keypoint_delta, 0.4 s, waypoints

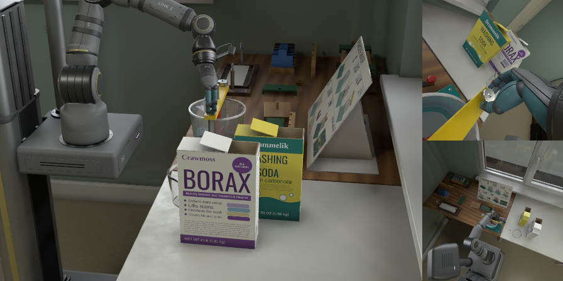R -9 644 1592, 0 100 0, 5 0 -100, 30, tips 13 17 105, 17 60 105, 3 59 105. Base. Camera 821, -1 42 91, 100 1 0

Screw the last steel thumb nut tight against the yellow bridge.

R500503503460500472535500529t499501500i501500500m500501500 B500500500
